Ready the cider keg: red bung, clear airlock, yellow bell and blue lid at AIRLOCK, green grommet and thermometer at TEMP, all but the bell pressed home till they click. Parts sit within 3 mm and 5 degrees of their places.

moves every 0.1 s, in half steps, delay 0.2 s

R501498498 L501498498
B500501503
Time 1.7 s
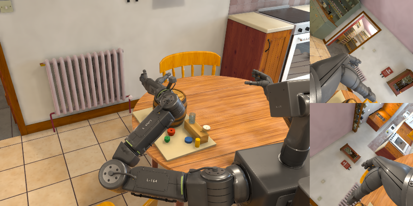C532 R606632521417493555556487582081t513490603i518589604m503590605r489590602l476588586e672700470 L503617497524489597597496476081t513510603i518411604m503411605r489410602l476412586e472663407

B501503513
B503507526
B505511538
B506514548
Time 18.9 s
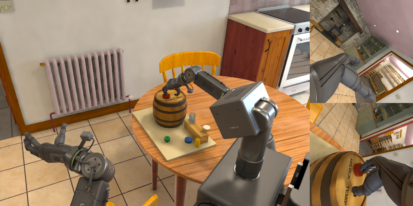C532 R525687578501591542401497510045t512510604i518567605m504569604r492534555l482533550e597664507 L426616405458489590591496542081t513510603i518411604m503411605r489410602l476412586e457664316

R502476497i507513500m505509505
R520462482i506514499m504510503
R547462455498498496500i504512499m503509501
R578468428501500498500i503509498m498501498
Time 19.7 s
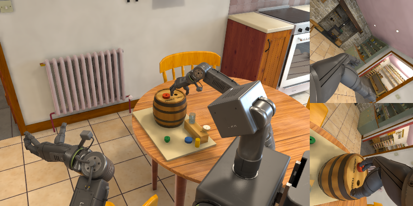C532 R538681568504591542401500510061t512504604i524580605m507576606r492534555l482533550e611661505 L426616406458489590591497542081t513510603i518411604m503411605r489410602l476412586e458663316

R560578442
R538574463
R521560481i500499500
R510540490
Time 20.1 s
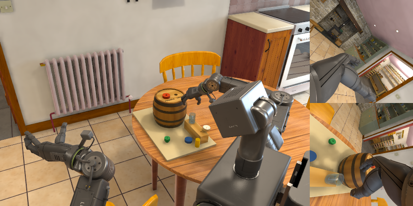C532 R550690557504590544401500510058t512504604i520575605m505575606r492534555l482533550e632652496 L426616406458489590591497542081t513510603i518411604m503411605r489410602l476412586e458663316

R505522496
R502510497
hold
hold
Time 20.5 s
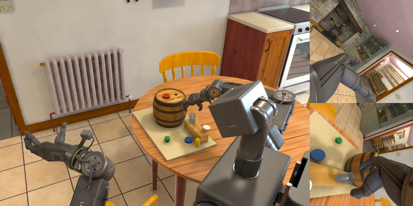C532 R552697556504590543401500510058t512504604i520574605m505575606r492534555l482533550e634650494 L426617406458489590591496542081t513510603i518411604m503411605r489410602l476412586e457664316

hold
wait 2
R501508498t501505500i500495500m500495500
R501520498
R501534498t500505500i500495500m500495500
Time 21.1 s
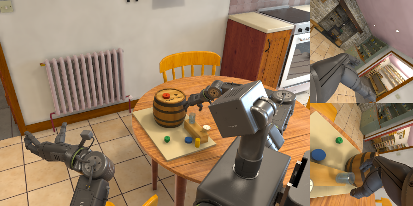C532 R552697556504590543401500510058t512504604i520574605m505575606r492534555l482533550e634650495 L426616406458489590591497542081t513510603i518411604m503411605r489410602l476412586e457663316

R501544498t500505500i500496500m500495500
R501542498t500503500i500498500m500498499
R501534498t500507500i500496500m500496499r500500499l500500499
R501522498t500503500i500496500m500495500r499500500l500500501
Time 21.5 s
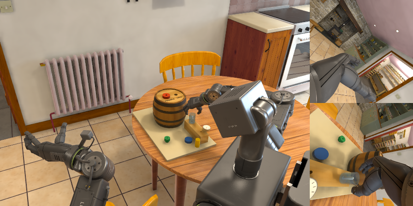C532 R552703556504590543401500510045t513510604i520568605m505568606r492534555l482533550e634651495 L426617406458489590591496542081t513510603i518411604m503411605r489410602l476412586e457663316

Rt500504500i500495500
R501504498t500504500i500495500m500495500r500500501l500500501
Ri500495500m500495500
Rt500504500i500495500m500495500
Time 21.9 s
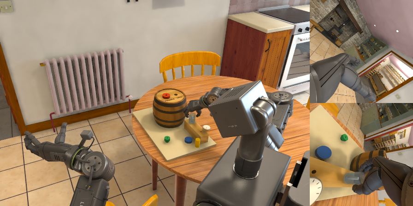C532 R552707556504590543401500510037t513514604i520564605m505564605r491534555l482533550e633652495 L426617406458489590591497542081t513510603i518411604m503411605r489410602l476412586e457663316

Rt500501500i500495500m500495500
Rt500503500i500499500m500499500
Rt501509498i499497499m500497498r500500498l500500498
R501494498t501516497i499495499m500495498
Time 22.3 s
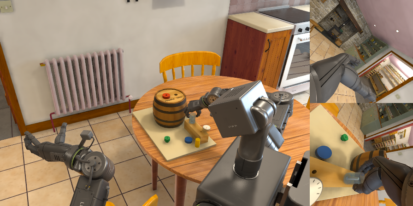C532 R552707556504590543401500510030t513516605i520559606m505559606r492534556l482533550e633652495 L426617406458489590591496542081t513510603i518411604m503411605r489410602l476412586e457663316

R501484498t501516496i499493498m500494497r500500497l501500498
R500466497t501516496i499492498m500492497l501500498
R500444497i499491498m500492498r500500498
R498420499r500500498l500500498
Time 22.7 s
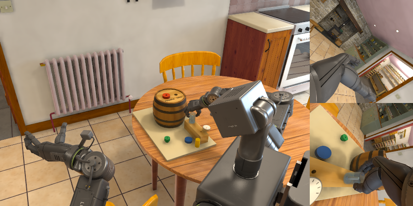C532 R552706556504590543401500510028t513519604i520559605m505559605r492534553l482533548e634651495 L426617406458489590591497542081t513510603i518411604m503411605r489410602l476412586e457664316

R493398503r500500498l500500498
R484382508
R472372515497500500500r500500498l500500498
R459370523
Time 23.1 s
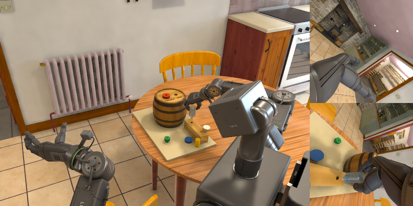C532 R552693556504590543401500510028t513519604i520559605m506559605r492534551l482533546e634650495 L426616406458489590591497542081t513510603i518411604m503411605r489410602l476412586e457664316

R447372533497500500500e400538554
R430388544497500500500r500501498l500501499e372528556
R410410554497500500500e353506552
R393438561497500500500e344482544
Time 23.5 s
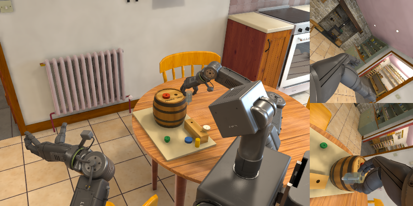C532 R545673561504591541401500510028t513519604i520559605m506559605r492534549l482533545e625656500 L426617406458489590591496542081t513510603i518411604m503411605r489410602l476412586e457664316

R382464566e343462528 Le500502500
R392488563500500500500r499501499l500501499e358462514
R411510552e383470506
R440524536
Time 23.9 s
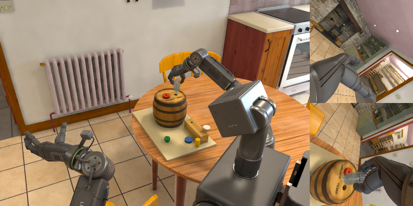C532 R531664570503592538400500510028t513519604i520559605m506559605r492535548l482534544e601655508 L426617406458489590591496542081t513510603i518411604m503411605r489410602l476412586e458663316

R466530520
R487528508
R498520503
hold
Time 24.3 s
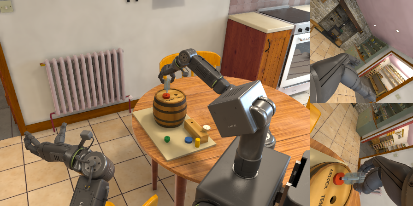C532 R518666577503592538400500510028t513519604i520559605m506559605r491535547l482535543e586651508 L426617406458489590591496542081t513510603i518411604m503411605r489410602l476412586e458664316

hold
hold
hold
hold
